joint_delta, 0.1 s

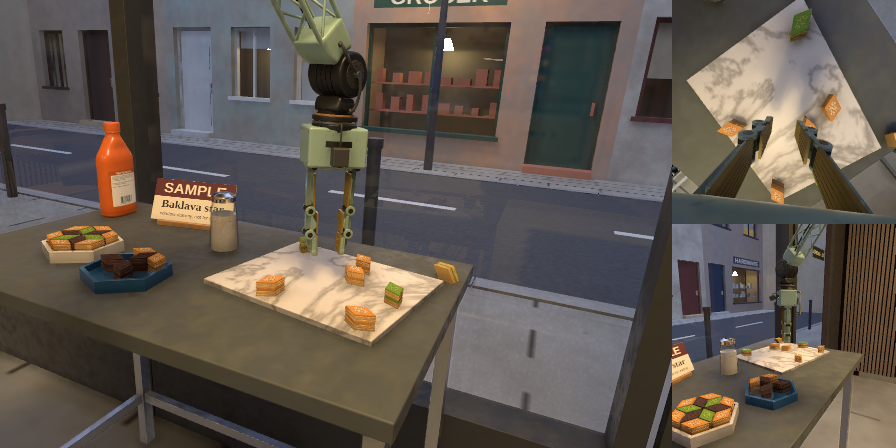R joints 15 41 97 1 43 -56, 808 -196 104, -1 2 -100, 65 -76 -2, 46. Torso joints 223. Base. Camera -41 -590 420, 88 39 -28, 42 -91 5

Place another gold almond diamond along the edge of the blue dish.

R522520467488506527500 B500500500
